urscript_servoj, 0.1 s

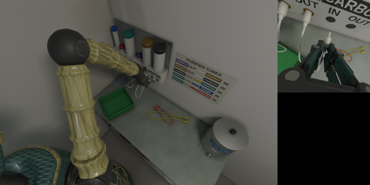R joints 147 0 -25 117 15 -11 12, 682 -488 327, 28 -28 -92, -70 -72 0, 13. Torso joints 790. Base. Camera 18 -454 1174, 57 3 -82, -5 -100 -7
servoj([2.5693, 0.0029, -0.4287, 2.0472, 0.2539, -0.2005, 0.2062])
rq_move(225)
set_torso([0.790])
set_base([0.000, 0.000, 0.0000])

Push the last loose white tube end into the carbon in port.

servoj([2.5692, 0.0028, -0.4288, 2.0479, 0.2551, -0.1990, 0.2073])
rq_move(255)
set_base([0.000, 0.000, -0.0002])
